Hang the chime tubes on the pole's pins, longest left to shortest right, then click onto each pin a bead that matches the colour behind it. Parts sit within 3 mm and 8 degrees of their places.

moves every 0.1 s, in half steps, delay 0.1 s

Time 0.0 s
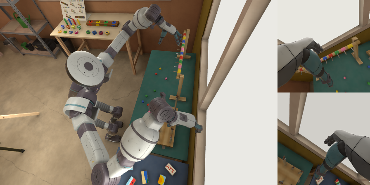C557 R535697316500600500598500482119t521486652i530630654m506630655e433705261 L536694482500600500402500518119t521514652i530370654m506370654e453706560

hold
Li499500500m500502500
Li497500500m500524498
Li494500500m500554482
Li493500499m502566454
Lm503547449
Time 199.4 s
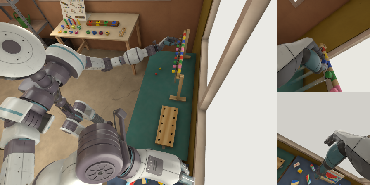C557 R502627259500600500596500474119t521486652i530630654m506630655e393632214 L561731524596499472472500404005t522459653i523422654m509445579e391747491

hold
hold
Lt501493498i501507499
L505500498t500498499i500502499
Lt500501500i500499500
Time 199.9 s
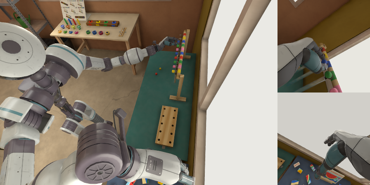C557 R502627259500600500596500474119t521486652i530630654m506630655e393632214 L561731524596499472472500404005t522459653i523422654m509445579e391747491

hold
Lt500501500i500499500
Lt500501500i500499500
L499500502t500503500i499497500
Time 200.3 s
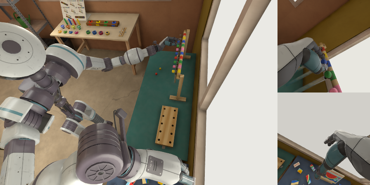C557 R502627259500600500596500474119t521486652i530630654m506630655e393632214 L561731524596500472472500404008t522461653i523420654m509445579e392747491

L495500504t500507500i499495500m500500502
L485500508m500500507
L472500510t500505500m500500507
L468500517m500499506
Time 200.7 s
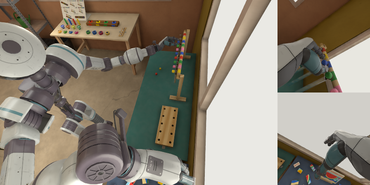C557 R502627259500600500596500474119t521486652i530630654m506630655e393632214 L559731525596499472472500404016t521467653i523415654m509445584e391747492

L475500525i500501500m500499504
L491500534500498500500m500500503
L508504536500496500500m500500503
L518502526e520492504
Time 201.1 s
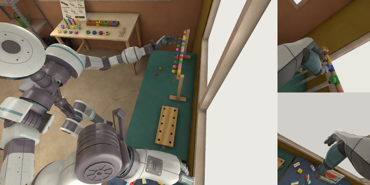C557 R502627259500600500596500474119t521486652i530630654m506630655e393632214 L555731530596500473473499404018t521468653i523416654m509445589e386746494

L521500511m500500502
L519500499m500500502
L519500494m500501502
L524500493
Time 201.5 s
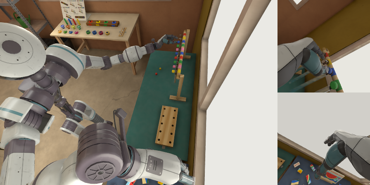C557 R502627259500600500597500474119t521486652i530630654m506630655e393633214 L558731533596499473473500404019t522469653i523416654m509445592e389745495

L530502491t500498500
hold
L524504493
L509504496501494503500t501497501
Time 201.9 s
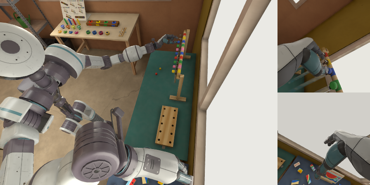C557 R501626259501600500597499474119t521486652i530630654m506630655e393633214 L558731533596499472472500404019t520470653i523416654m509446593e390744495

L496502500
L496502500t501497501
hold
L503500499t501499500
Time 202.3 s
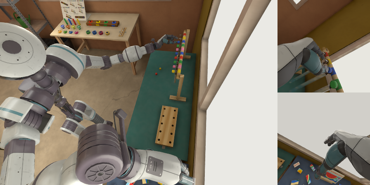C557 R502627258500600500596500474119t521486652i530630654m506630655e393633214 L558731533596500473473500404016t521467654i523416654m509446593e389745496

hold
hold
L493502501501498503500t501502499i500498500
L484500505503500511500t500503499
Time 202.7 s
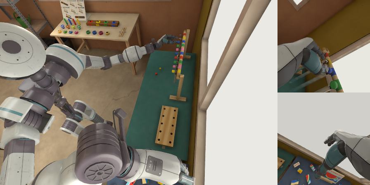C557 R502627259500600500596500474119t521486652i530630654m506630655e393632214 L558731533596500474474500404016t522467654i523416654m509446593e389745495

L474502506506500522500
L470506504510500535500e455394612
L467528498512500545500e461366622
L468546492515500552500e479352614
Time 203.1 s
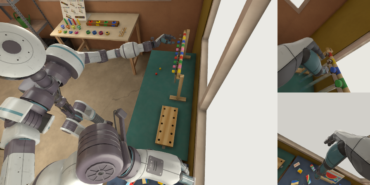C557 R502627259500600500596500474119t521486652i530630654m506630655e393632214 L552734534595518475475500403020t522470653i523414654m509446593e382735507

L467576485515502556500e497362589
L472588480515502556500e518376567
L470600475515502556500e535392549
L468604476515500556500e550406534
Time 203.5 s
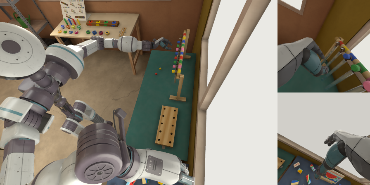C557 R502627259500600500596500474119t521486652i530630654m506630655e393632214 L545750531582553478474500403020t522470653i523414654m509446593e380710525

L462602473515500556500e555424521
L461596472515500556500e557446508
L459594471515500556500
L462590473515500556500
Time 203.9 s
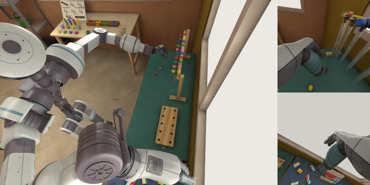C557 R502627259500600500596500474119t521486652i530630654m506630655e393632214 L536772526557581485475500403020t522470653i523414654m509446593e389696529

L467584473513500555500
L469582474513500555500
L468582476513500552500
L472578480512500545500
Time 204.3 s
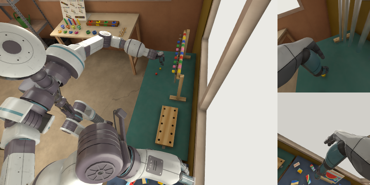C557 R502627259500600500596500474119t521486652i530630654m506630655e393633214 L527791521523597494475500403020t522470653i523414654m509446593e399701525

L478562486509500534500
L484546491505500523500
L493522496504500514500
hold
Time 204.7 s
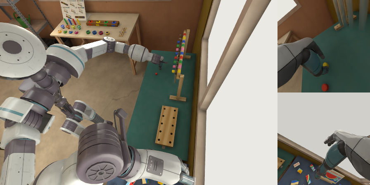C557 R502627259500600500596500474119t521486652i530630654m506630655e393633214 L522802519501600499475499403020t522470653i523414654m509446593e406711517

hold
hold
hold
L495512504t500497500i500502500
L491524509t500495500i500503500
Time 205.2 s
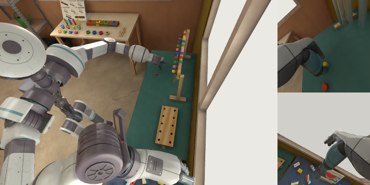C557 R502627259500600500596500474119t521486652i530630654m506630655e393633214 L522803519500600500475500403020t522470653i523414654m509446593e407713516

L491530509i500503500
L495526504t499496500i500503500
L500516500t499497500i500503500
Li500503500
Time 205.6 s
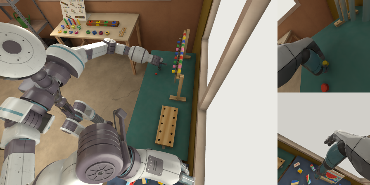C557 R502627259500600500596500474119t521486652i530630654m506630655e393633214 L521807521500600500475500403013t522465653i523417654m509446593e406714515

Lt500497500i500504500
Lt500497500
Lt500497500i500504500
L500498500t500497500i500504500
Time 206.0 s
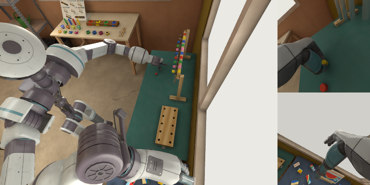C557 R502627259500600500596500474119t521486652i530630654m506630655e393633214 L521808520500600500475500403008t521462653i523421655m509446593e406715515

L500484500499502497500t500499500i500502500e496482511
L499468502499502493500t501495498i501505498m500500497e490470522
L502446505496500482500t501490497i501509497m500501496e475452537
L503434511491500470500m500500496
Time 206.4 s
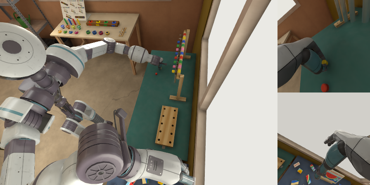C557 R502627259500600500596500474119t521486652i530630654m506630655e393632214 L521805520502600500474500403007t521461653i523423655m509446592e405712517

L517416523488500459500m500500496
L531406535486500451500m500500496
L544404540484500446500m500500496
L554406543483500443500m500500496
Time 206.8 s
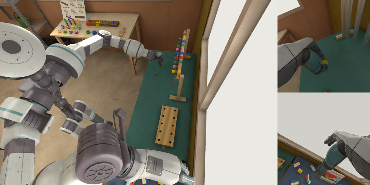C557 R502627259500600500596500474119t521486652i530630654m506630655e393632214 L525790524527596493475500403006t521460653i524423654m509446586e397698526

L558404540483500443500e465464522
L557402538485500444500m500500496
L556398531485500444500
L553400529485500444500e457574483
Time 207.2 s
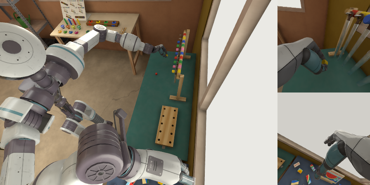C557 R502627259500600500596500474119t521486652i530630654m506630655e393633214 L537769532561578484474500403006t521460653i524423654m509446582e390690531

L549406527486500442500m500499498e460598469
L545414522486498442500
L537430516484498441500
L530440512484498441500
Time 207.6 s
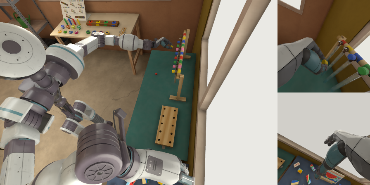C557 R502627259500600500596500474119t521486652i530630654m506630655e393633214 L549749536585548477474500403006t521460653i524423654m509445579e383706526

L526452507486500447500e511668379
L527456505487498452500e534648371
L527464501490498460500
L524476497492498473500
